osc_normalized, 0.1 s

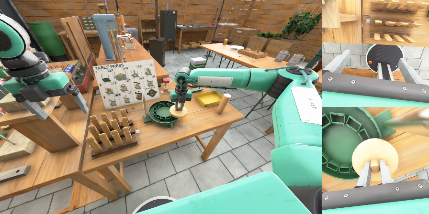R 574 -238 99, -1 -1 -100, -16 -99 1, 21. L 448 225 297, 0 0 -100, 0 -100 0, 110. Base. Camera 136 -20 541, 72 -17 -67, -24 -97 0

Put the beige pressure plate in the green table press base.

[0.070, 0.102, -0.004, 0.000, 0.000, 0.000, 0.81, 0.000, 0.000, 0.000, 0.000, 0.000, 0.000, -1.00, 0.000, 0.000, 0.000]
